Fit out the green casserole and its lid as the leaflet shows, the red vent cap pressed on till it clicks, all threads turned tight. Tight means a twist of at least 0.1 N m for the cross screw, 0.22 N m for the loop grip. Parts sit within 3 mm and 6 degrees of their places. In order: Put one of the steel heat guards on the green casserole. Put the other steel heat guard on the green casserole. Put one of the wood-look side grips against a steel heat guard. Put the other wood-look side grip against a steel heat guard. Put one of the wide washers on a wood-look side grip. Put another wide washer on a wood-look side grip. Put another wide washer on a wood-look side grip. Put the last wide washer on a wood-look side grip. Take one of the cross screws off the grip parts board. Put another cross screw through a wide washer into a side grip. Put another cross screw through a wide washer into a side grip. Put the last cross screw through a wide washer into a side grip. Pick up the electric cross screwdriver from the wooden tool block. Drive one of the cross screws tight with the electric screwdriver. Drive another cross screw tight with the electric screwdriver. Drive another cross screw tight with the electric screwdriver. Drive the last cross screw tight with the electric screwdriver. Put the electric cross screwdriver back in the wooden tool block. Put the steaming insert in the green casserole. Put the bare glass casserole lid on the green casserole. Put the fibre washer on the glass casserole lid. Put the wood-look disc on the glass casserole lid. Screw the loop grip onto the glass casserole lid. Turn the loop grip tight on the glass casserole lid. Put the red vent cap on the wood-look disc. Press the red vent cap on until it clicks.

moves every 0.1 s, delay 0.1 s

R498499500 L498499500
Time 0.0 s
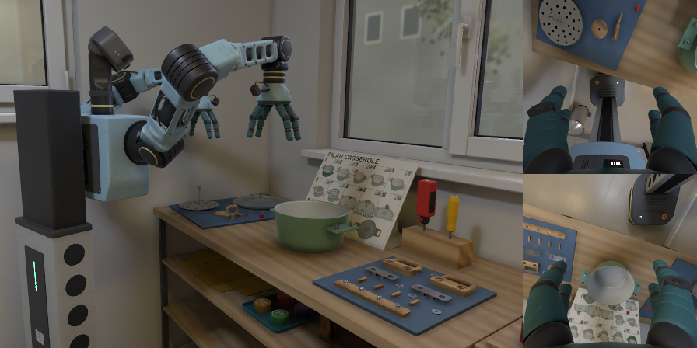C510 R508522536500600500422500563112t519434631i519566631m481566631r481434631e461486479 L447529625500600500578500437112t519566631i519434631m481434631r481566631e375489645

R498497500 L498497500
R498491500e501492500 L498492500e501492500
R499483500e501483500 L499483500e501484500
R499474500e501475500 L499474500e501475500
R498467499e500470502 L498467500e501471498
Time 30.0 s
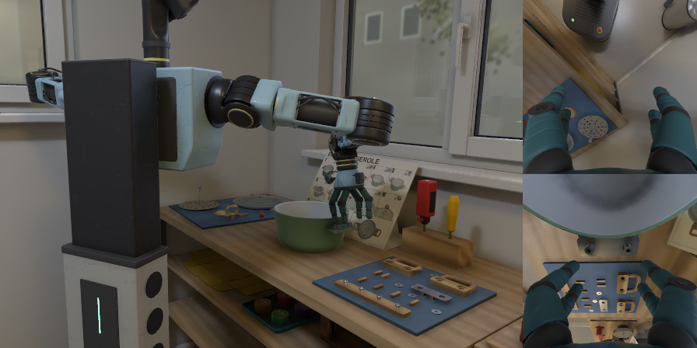C510 R565581543514596477582502557081t519452631i519549631m481549631r481452631e558513482 L404541612500600499401500514112t519566631i519434631m481434631r481566631e332492586

R495500505484500488500
R496501505484500488500
R495501505484500488500
R495501505483500488500e495512536
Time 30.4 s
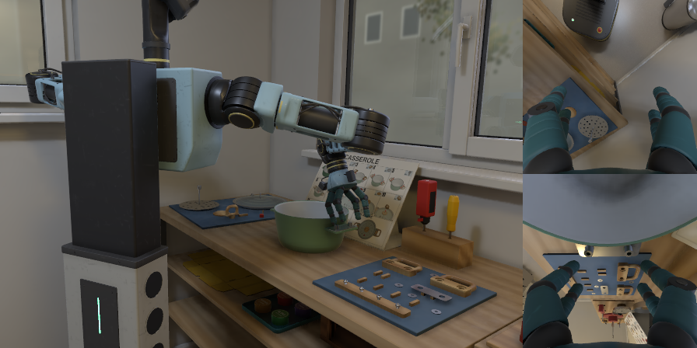C510 R564581545525588460583502556081t519452631i519549631m481549631r481452631e558519493 L404541612500600499401500514112t519566631i519434631m481434631r481566631e332492586

R494501505483500489500e496500540
R495501505483500489500e496489545
R496501505483500489500e496480545
R497501504484500488500e493480546
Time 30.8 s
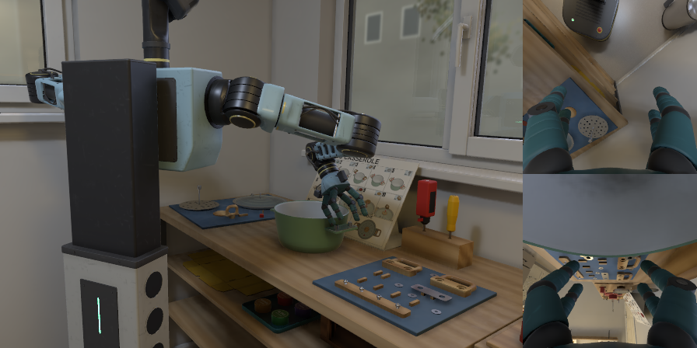C510 R563581546535575444583503556081t519452631i519549631m481549631r481452631e557518506 L403541612500600499401500514112t519566631i519434631m481434631r481566631e332492586

R497501503485500489500e491482541
R498501502487500490500e489487537
R499501501490500493500
R500501500493500495500e492495521
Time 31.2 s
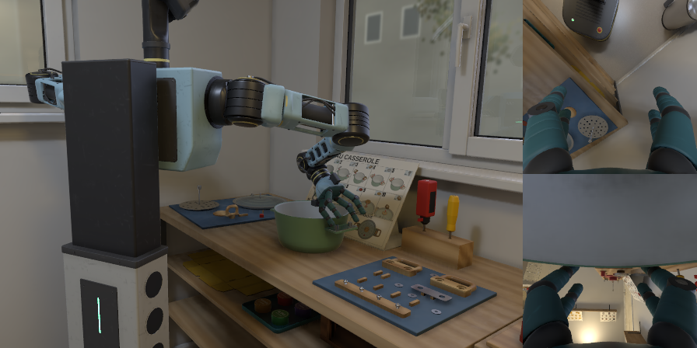C510 R562582547543560433583502556081t519452631i519549631m481549631r481452631e554513519 L403541612500600499401500514112t519566631i519434631m481434631r481566631e332492586

R500501500495500496500
R500501500495500496500e493497515
R499501500495500496500
R499501499495500497500
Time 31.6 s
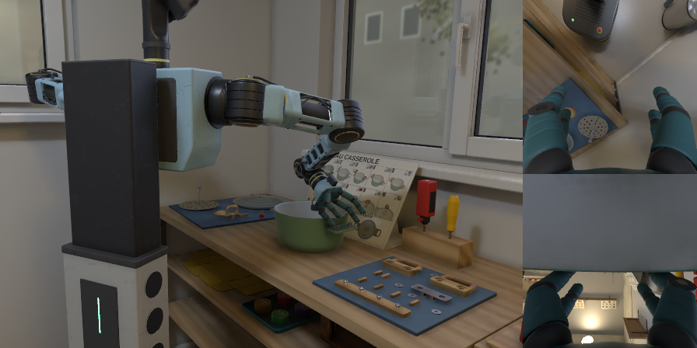C510 R562582548546553429583502555081t519452631i519549631m481549631r481452631e552513523 L403541612500600499401500514112t519566631i519434631m481434631r481566631e332492586

R499501499e495499510
hold
hold
hold
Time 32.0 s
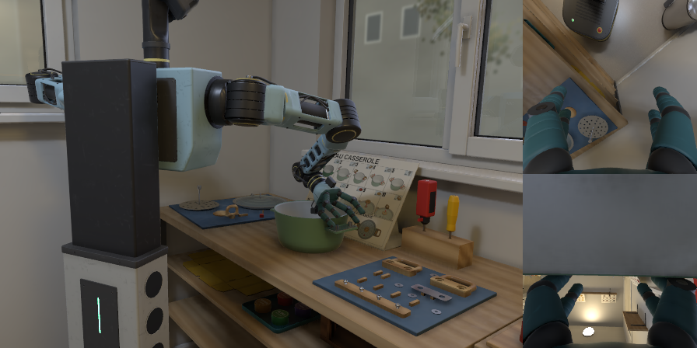C510 R562582548547550427583503555081t519452631i519549631m481549631r481452631e551512526 L403541612500600499401500514112t519566631i519434631m481434631r481566631e332492586

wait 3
R500500498
hold
R500501498
hold
R500500499
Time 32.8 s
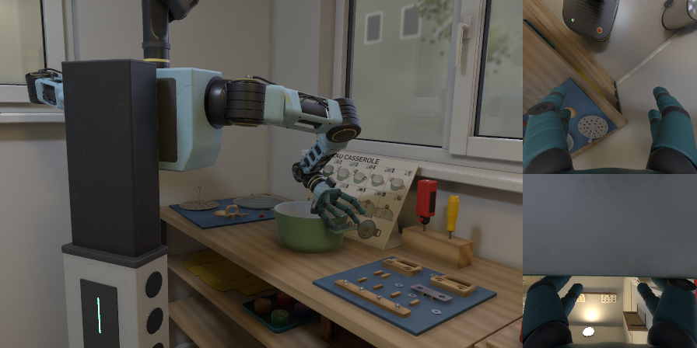C510 R562582547547550427583503555081t519452631i519549631m481549631r481452631e551512525 L403541612500600499401500514112t519566631i519434631m481434631r481566631e332492586

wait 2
R500500499
R500501499
R500502499e498497504
R500502498e498495504
Re498495505
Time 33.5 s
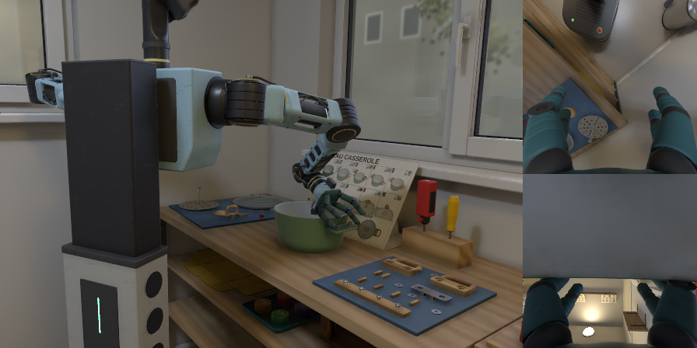C510 R562583547547550427583503555081t519452631i519549631m481549631r481452631e551512526 L403541612500600499401500514112t519566631i519434631m481434631r481566631e332492586

R500501499
Rt500500499
R499501500
R499501501
Rt500499500
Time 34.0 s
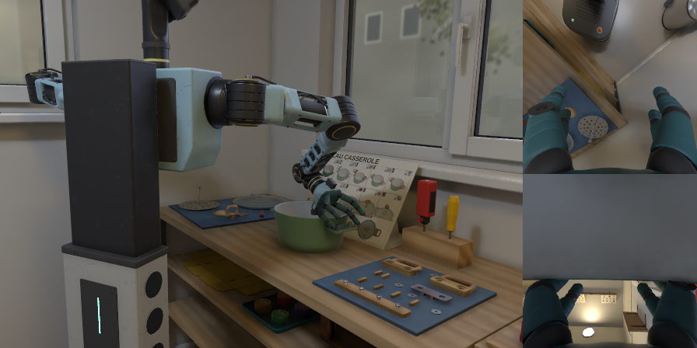C510 R562583547547550427583503555081t519452631i519549631m481549631r481452631e550511527 L403541612500600499401500514112t519566631i519434631m481434631r481566631e332492586

R499501500
hold
R499503499
R500500500i500499501
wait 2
R499500499i500499500
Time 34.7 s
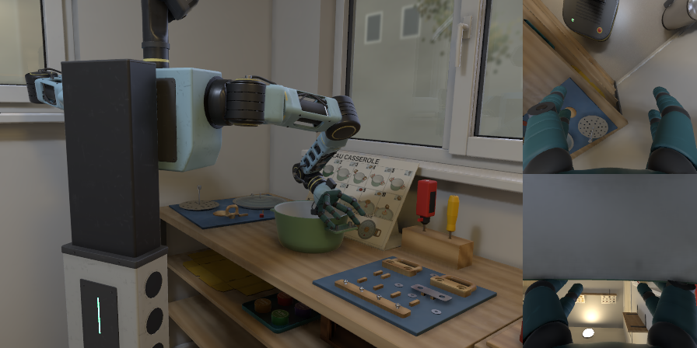C510 R563583548547550427583503555082t518451631i519549632m481549631r481452631e550511527 L403541612500600499401500514112t519566631i519434631m481434631r481566631e332492586

R499500499t500501500
hold
R500500499500500500500
hold
hold
Rt500500501
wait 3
R500500499
Rt501495500i500507500m500506500r500494500
Rt501489499i500513499m500510500r500489500
Rt501487499i500514499m500510500
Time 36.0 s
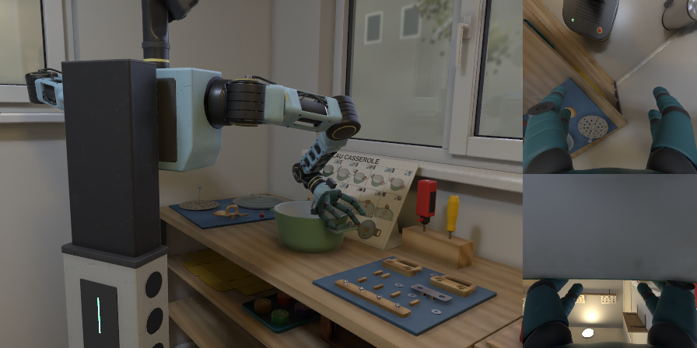C510 R563583547547551428583503555086t519448632i519551631m481551631r481449631e550511526 L403541612500600499401500514112t519566631i519434631m481434631r481566631e332492586

Rt500490499i500512499
Rt500494499i500508499
hold
Rt499502501i500495502m500496501r500503501
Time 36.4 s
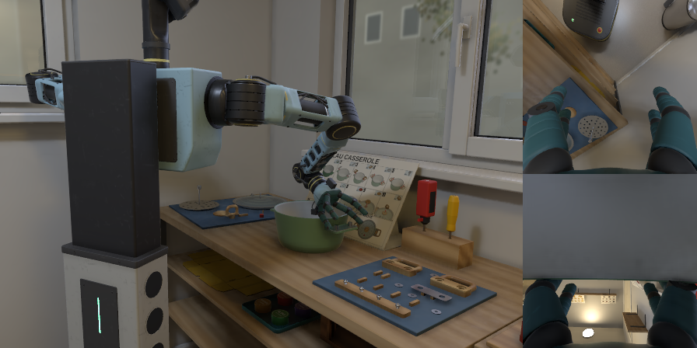C510 R563583547547550427583503555112t519436630i519565630m481559631r481441631e550511526 L403541612500600499401500514112t519566631i519434631m481434631r481566631e332492586

Rt499508502i500487503m500490502r500509502
Rt500512503i500481504m500485502r500515502
Ri500483503m500486502r500514502
Rt500507501i500488501m500491501
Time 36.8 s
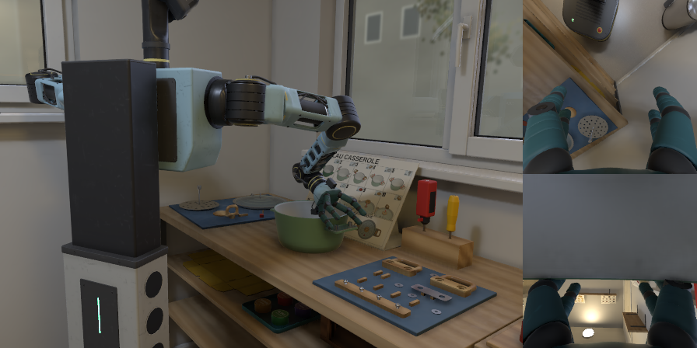C510 R563583547547551428583502555089t519446633i519551634m481547633r481452633e550511526 L403541612500600499401500514112t519566631i519434631m481434631r481566631e332492586

R500498499t500502500i500498500m500502500r500499500
R499493499t500499499i500504499m500507499r500494499
R499486499501500500500t500496499i500507499m500509499r500491499
R499479499505500502500t500496499i500507499m500508499r500492499
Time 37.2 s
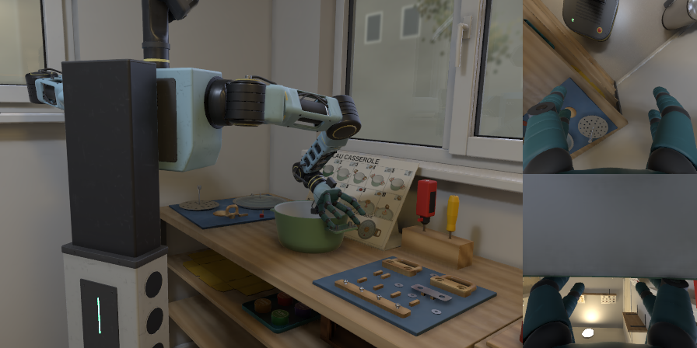C510 R562581548547551428583502556087t519447633i519550633m481550633r481451633e551510526 L403541612500600499401500514112t519566631i519434631m481434631r481566631e332492586

R500476498510500506500t500494499i500509498m500510498r500490498
R500479498516500511500
R501486498514500510500t500497499
hold
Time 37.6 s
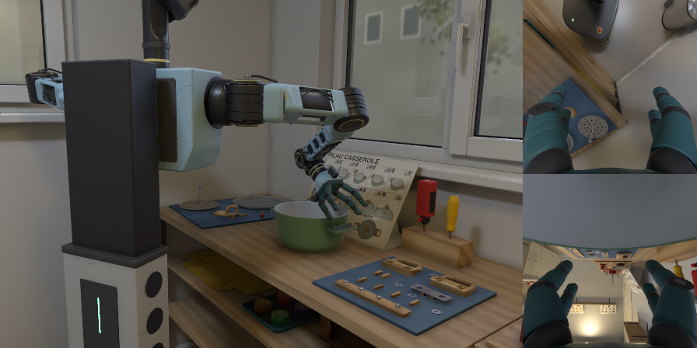C510 R562575547542564436583502556100t519441632i519558632m481558631r481442632e556504517 L403541612500600499401500514112t519566631i519434631m481434631r481566631e332492586

R501497499
hold
hold
hold
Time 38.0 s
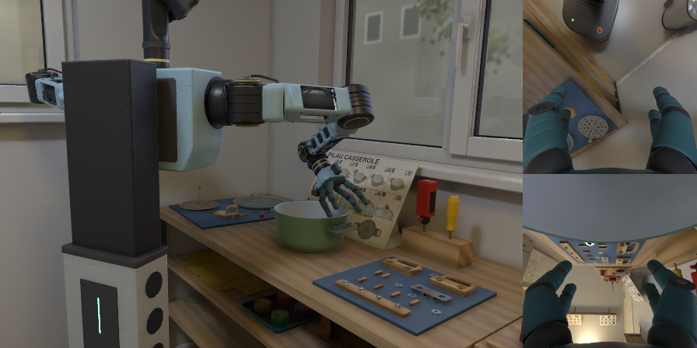C510 R562575548541567438583502556101t519441631i519558631m481559631r481441631e556503515 L403541612500600499401500514112t519566631i519434631m481434631r481566631e332492586

hold
R500499498502500501500
R500498498505500503500
R502495496512500508500
R503492493518500512500
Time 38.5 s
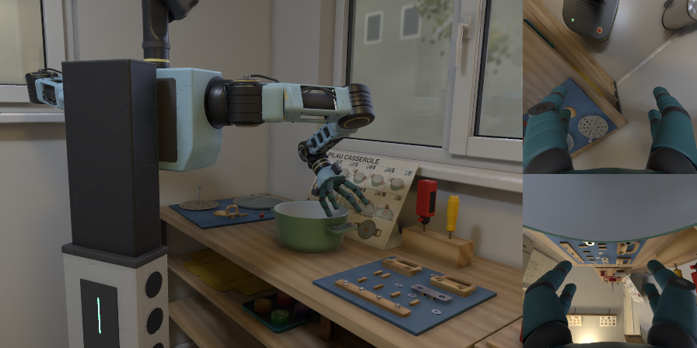C510 R562574547540569440583502556101t519441631i519558631m481559631r481441631e557502512 L403541612500600499401500514112t519566631i519434631m481434631r481566631e332492586

R505493491522500515500
R506495488524500516500
R507499488524500516500
R507501488525500517500
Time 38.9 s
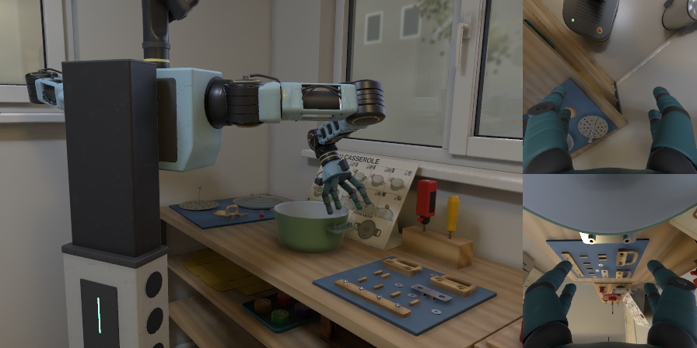C510 R564573545527587458582501557101t519441631i519558631m481559631r481441631e560501494 L403541612500600499401500514112t519566631i519434631m481434631r481566631e332492586

R506502488525500517500
R506503488524500517500
R505505490523500516500
R504506492521500514500
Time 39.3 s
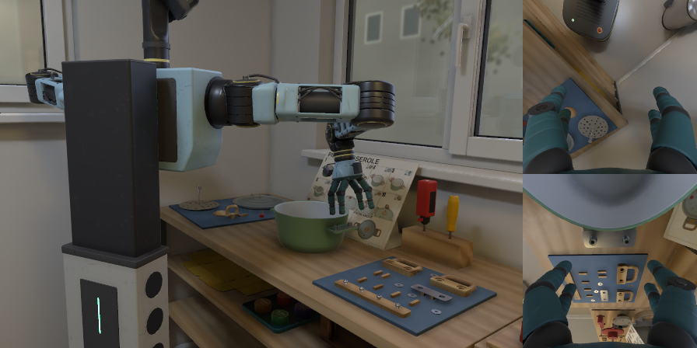C510 R565574542510598484582501557101t519441631i519558631m481559631r481441631e558503474 L404541612500600499401500514112t519566631i519434631m481434631r481566631e332492586

R502505495515500509500
hold
hold
hold
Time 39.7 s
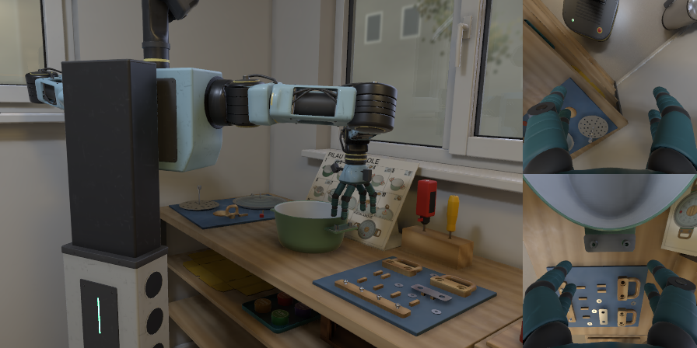C510 R566576541500600500582500557101t519441631i519558631m481559631r481441631e555504467 L404541612500600499401500514112t519566631i519434631m481434631r481566631e332492586

hold
hold
hold
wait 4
R501496498500508500500
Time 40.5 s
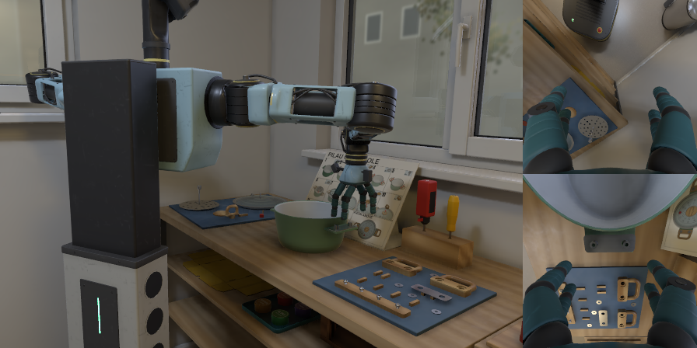C510 R566576541500600500582500557101t519441631i519558631m481559631r481441631e555504467 L404541612500600499401500514112t519566631i519434631m481434631r481566631e332492586

R502493496500518500500
R506494490500531500500
R510498483500541500500
R513502478500548500500
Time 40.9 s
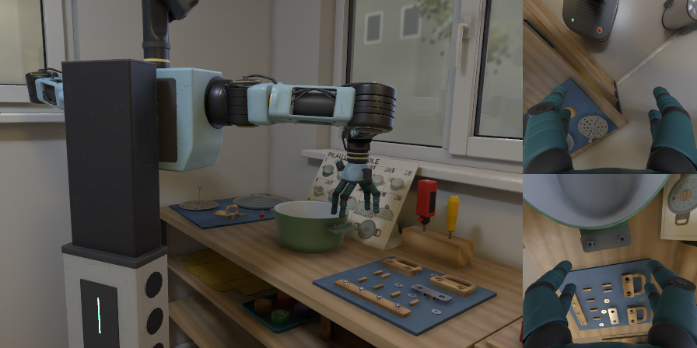C510 R568574539500600500594500533101t519441631i519558631m481559631r481441631e554504465 L404541612500600499401500514112t519566631i519434631m481434631r481566631e332492586

R514505476500551500500
R514507476500552500500e491504484
R514508477500553500500e492505485
R515509477500553500500e492505486
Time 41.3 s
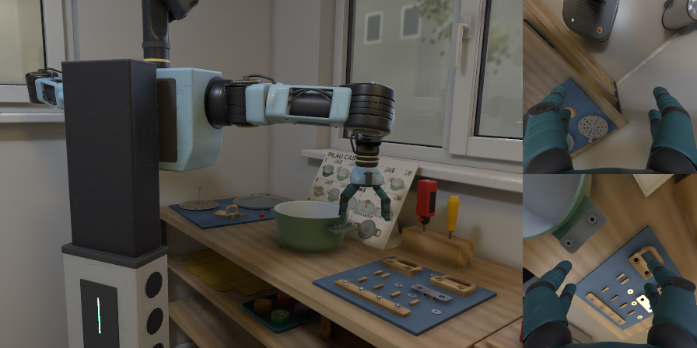C510 R572576531500600500597500476101t519441631i519558631m481559631r481441631e551505459 L404541612500600499401500514112t519566631i519434631m481434631r481566631e332492586

R515509477500553500500e492505487
R515509476500553500500
R514508476500552500500
R514508476500552500500
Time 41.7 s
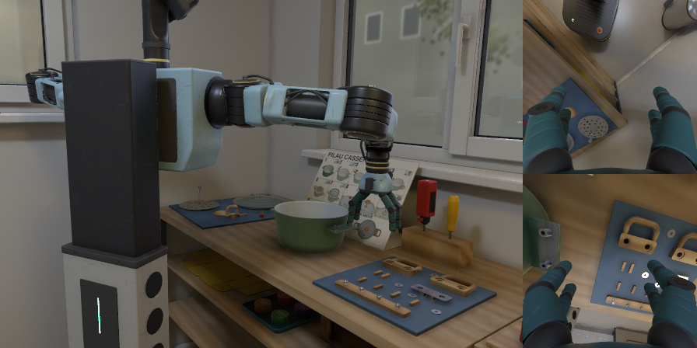C510 R577579524499600500567501426101t519441631i519558631m481559631r481441631e549506455 L404541612500600499401500514112t519566631i519434631m481434631r481566631e332492586

R514508476499552500500
R514508477499553499500
R514508477499553499500e494502492
R514508477500553499500e493504491
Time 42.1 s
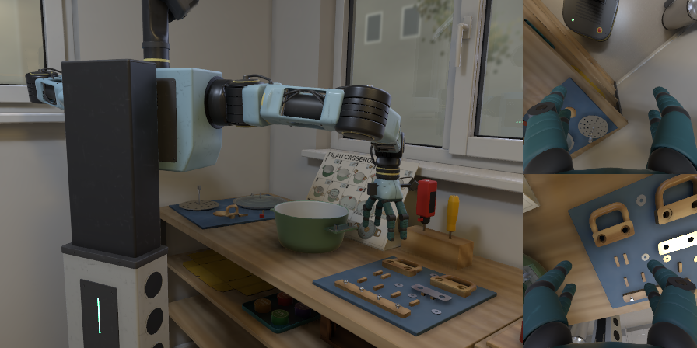C510 R582582516500600500515500401101t519441631i519558631m481559631r481441631e547506452 L404541612500600499401500514112t519566631i519434631m481434631r481566631e332492586

R515508477500553500500e493504491
R514509476500553500500e495503494
R514509476500553500500e495503494
R514509476500552500500e495502494
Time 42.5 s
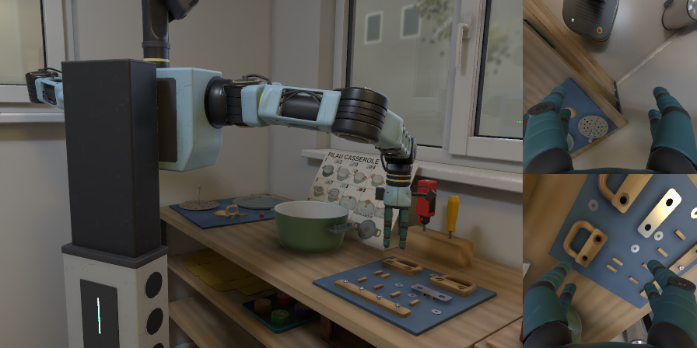C510 R587585509500600500457500410101t519441631i519558631m481559631r481441631e544507450 L404541612500600499401500514112t519566631i519434631m481434631r481566631e332491586

R514508476500552499500e496502495
R514508477499552499500e496501495
R514508477499553500500e497503497
R515508477500553500500
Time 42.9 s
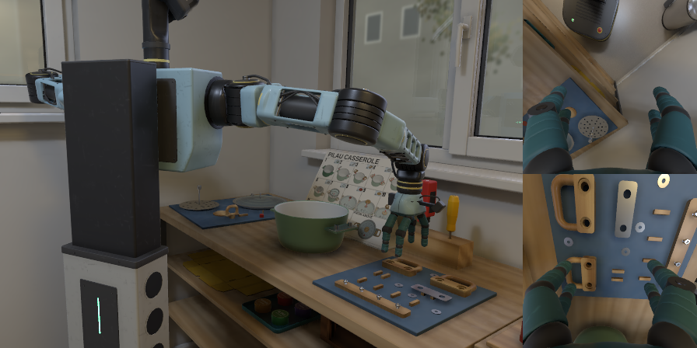C510 R592588502500600500414500448101t519441631i519558631m481559631r481441631e543508448 L404541612500600499401500514112t519566631i519434631m481434631r481566631e332492586

R515508477500553500500
R514508476500553499500
R514508476500553500500e498503498
R514508476499552500500e498505499
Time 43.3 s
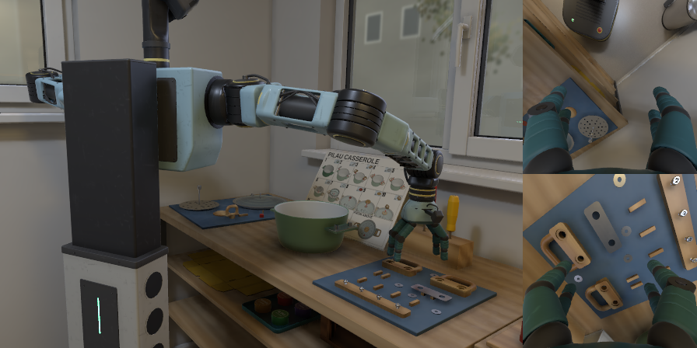C510 R596591494500600500400500505101t519441631i519558631m481559631r481441631e542508447 L404541612500600499401500514112t519566631i519434631m481434631r481566631e332492586

R514508476500552500500
R514508477500552499500
R514508478500551499500
R511507480499544500500
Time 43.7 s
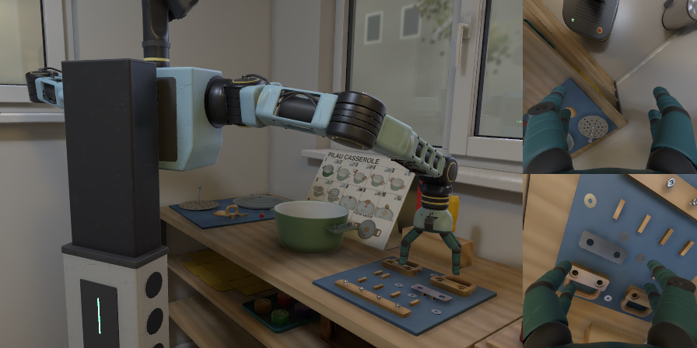C510 R601594487500600500419500559101t519441631i519558631m481559631r481441631e542509447 L404541612500600499401500514112t519566631i519434631m481434631r481566631e332491586

R509505484499535500500e503502503
R505502490500521500500
R502501495500511499500
hold
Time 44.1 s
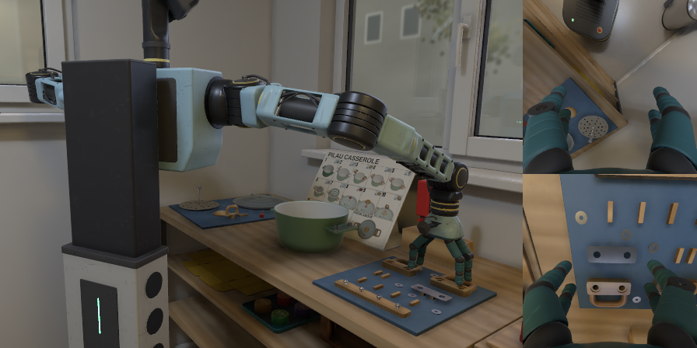C510 R604595483500600500442500581101t519441631i519558631m481559631r481441631e543510448 L404541612500600499401500514112t519566631i519434631m481434631r481566631e332492586

hold
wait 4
R499498500
hold
hold
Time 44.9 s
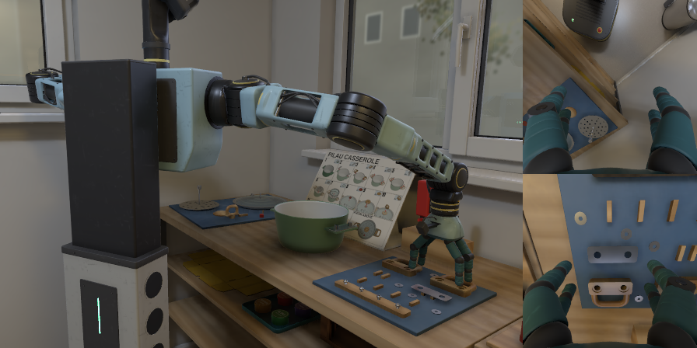C510 R604595483500600500442500582101t519441631i519558631m481559631r481441631e543510448 L404541612500600499401500514112t519566631i519434631m481434631r481566631e332492586

hold
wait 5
R498509501
R497519503
R497528503e513496515
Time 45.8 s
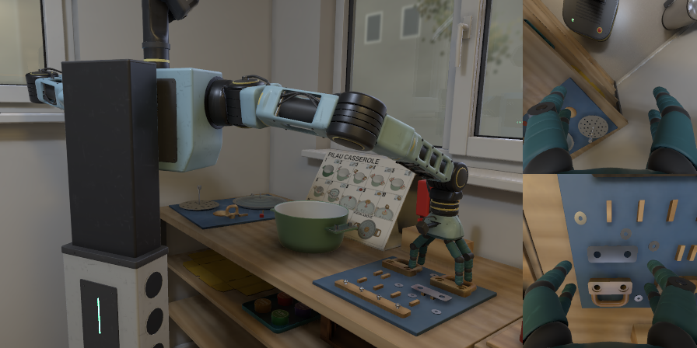C510 R603597483500600500442500582101t519441631i519558631m481559631r481441631e544510449 L404541612500600499401500514112t519566631i519434631m481434631r481566631e332492586

R498530503e514492518
R499525501
R499518500
R499510499
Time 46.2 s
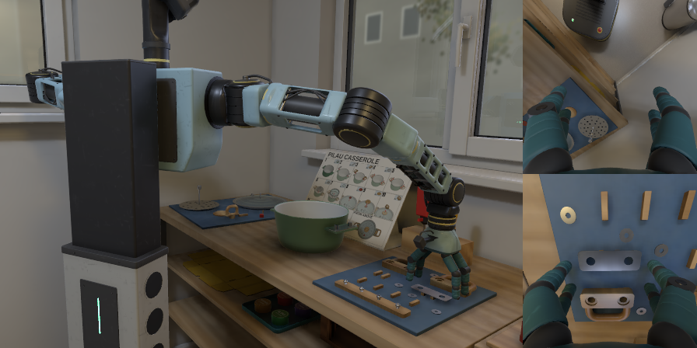C510 R603606484500600500442500582101t519441631i519558631m481559631r481441631e548508454 L404541612500600499401500514112t519566631i519434631m481434631r481566631e332492586

hold
hold
hold
hold
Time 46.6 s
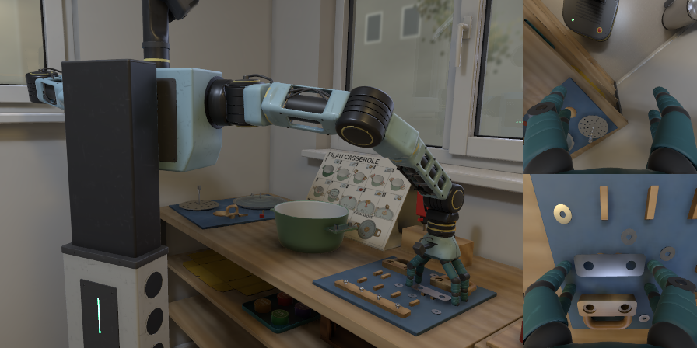C510 R603608484500600500442500582101t519441631i519558631m481559631r481441631e548508455 L404541612500600499401500514112t519566631i519434631m481434631r481566631e332492586

hold
R499500499
R499501499
R499502499
hold
R499502499
Ri500501500
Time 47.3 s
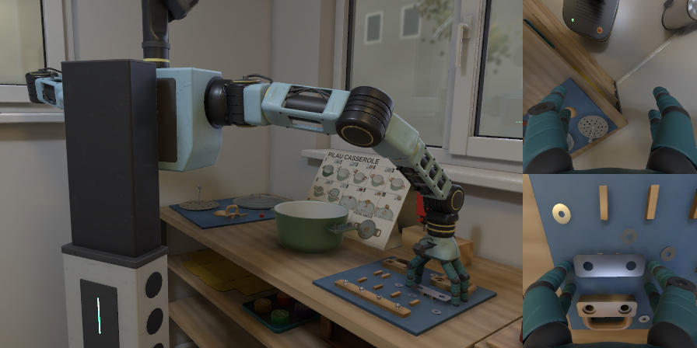C510 R603608484500600500442500582102t519441631i519559631m481559631r481441631e549508455 L403541612500600499401500514112t519566631i519434631m481434631r481566631e332492586

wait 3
Rm500499500
Rt500510500i500490500m500489500r500511500
Rt500504501i500495501m500494501r500505501
Rt500508501i500488502m500489502r500512502
Rt500511502i500483502m500484502r500516502
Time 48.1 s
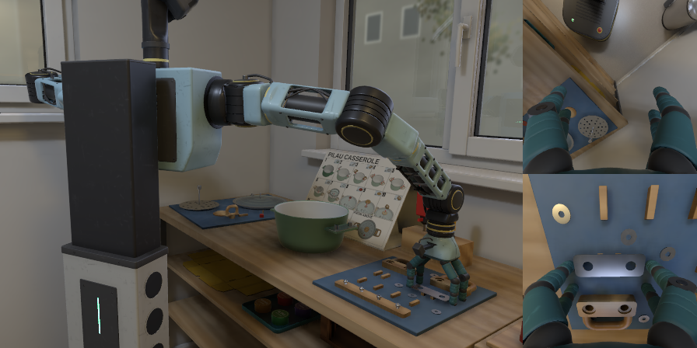C510 R603608484500600500442500582094t519445631i519555631m481554631r481445632e549508455 L403541612500600499401500514112t519566631i519434631m481434631r481566631e332492586

R500502499t500511501
hold
Rt500509500i500486500m500491500r500509500
Ri500485500m500494500
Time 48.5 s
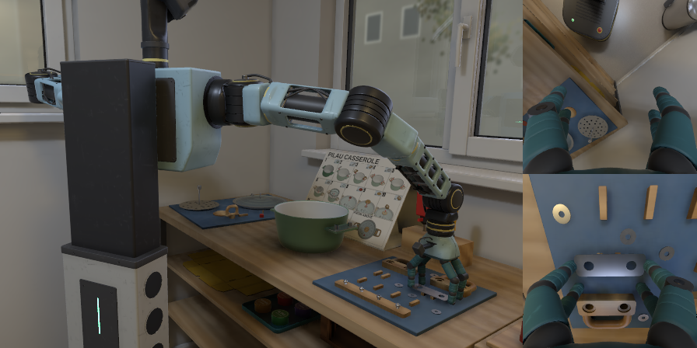C510 R603608484501600500442500582087t519449631i519552631m481546632r481455632e548508455 L403541612500600499401500514112t519566631i519434631m481434631r481566631e332492586

Rr500505500
Ri500485501
R499502499
R499497499
R499489499e499496496
R497476503500496501500
R492464509500492501500t500508501i500486501m500496500r500505500
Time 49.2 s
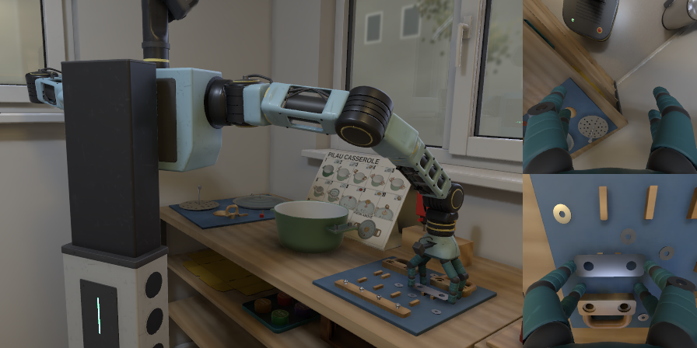C510 R603606484500600500442500582087t519449631i519552631m481542632r481458632e547507453 L404541612500600499401500514112t519566631i519434631m481434631r481566631e332492586

R481459525500486500500
R470461540500483500500
R462465553499480500500i500488501r500500501e495497494
R457467560500479500500t500505501i500491501m500503500r500496500
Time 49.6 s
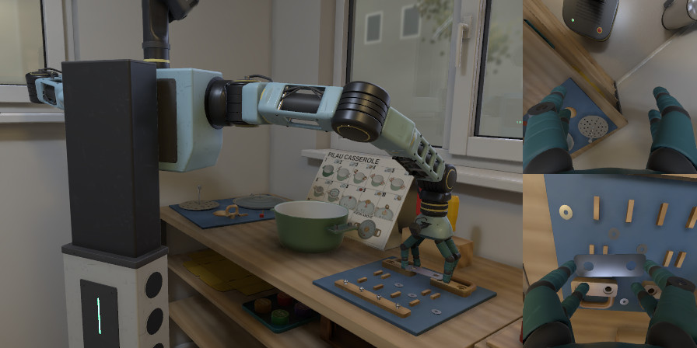C510 R597594493500600500431500572087t519449631i519552631m481539632r481461632e544505449 L404541612500600499401500514112t519566631i519434631m481434631r481566631e332492586

R455469563500478500500t500503501i500494501m500507500r500493500
R454469564500478500500i500495501m500508500r500492500
R454470564500477501500t500507501i500491501m500501500r500499500
R454470564500477501500t500509500i500487501m500495500r500505500
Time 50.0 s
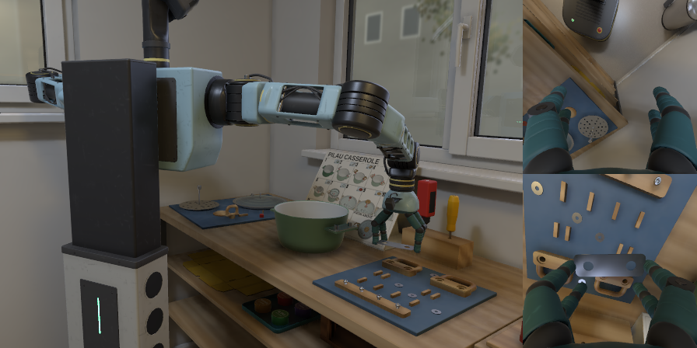C510 R584585513501600500416501554088t519448632i519552632m481545632r481455633e547504452 L404541612500600499401500514112t519566631i519434631m481434631r481566631e332491586

R453472564500477501500i500486501r500507500
R453475565501478501500t500511500i500483500m500492499r500508499
R452482566501478501500
R452489567501478501500t500509501i500486501m500499500r500501500
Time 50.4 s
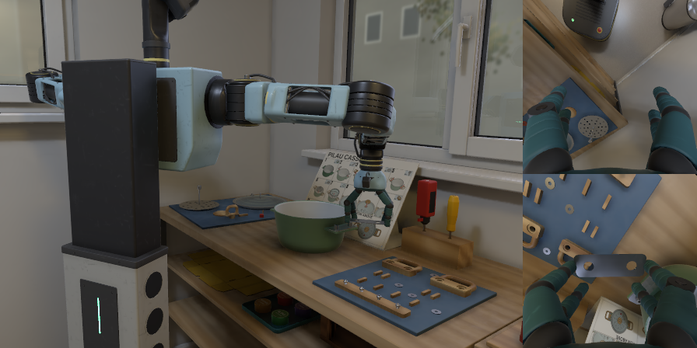C510 R570576534500600500405501532087t519449631i519552631m481538632r481462632e553503464 L404541612500600499401500514112t519566631i519434631m481434631r481566631e332491586

R451494567500478500500t500506501i500489501m500505500r500495500
R451498568500478500500t500504500i500492501m500508500r500492500e516497569 Le500501500
R451499568501478500500t500503501i500494501m500508500r500492500e510496573
R451499568501478501500i500495501m500507500r500493500e504495575
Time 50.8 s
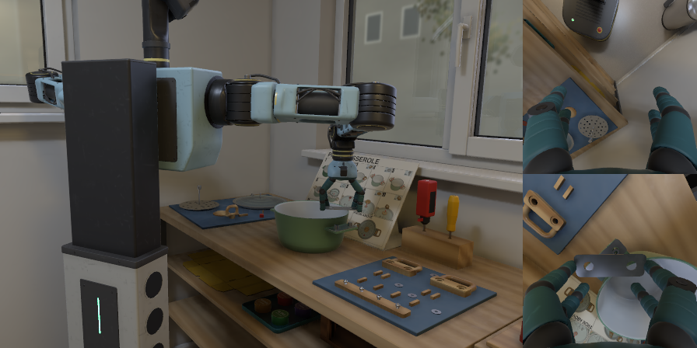C510 R555574556500600499400500508088t519449631i519552631m481542632r481458632e560503485 L404541612500600499401500514112t519566631i519434631m481434631r481566631e332492586

R451499567501478501500i500494501m500503500r500497500
R451498567501478500500t500508500i500488501m500496500r500504500
R451499567501478500500t500511500i500483501m500491500r500509500
R451499568501478500500m500490500r500509500
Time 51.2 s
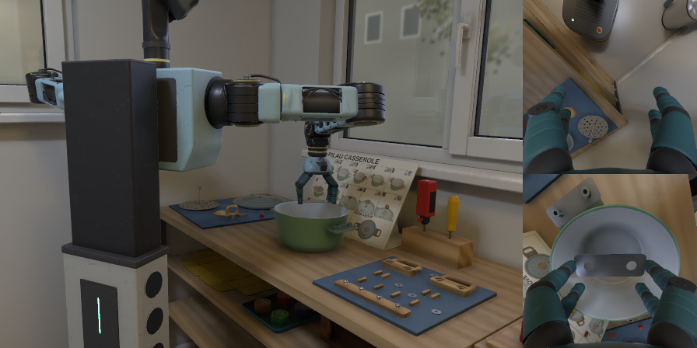C510 R540574578500600499401500483087t519449631i519553631m481544632r481456632e558502509 L404541612500600499401500514112t519566631i519434631m481434631r481566631e332492586

R451499568501478500500t500511501i500481501m500492500r500508500
R452499568502479500500t500508501i500486501m500499500r500501500
R454500564502479500500t500506501i500489501m500505500r500496500
R458502558502481500500t500505501i500491501m500508500r500493500
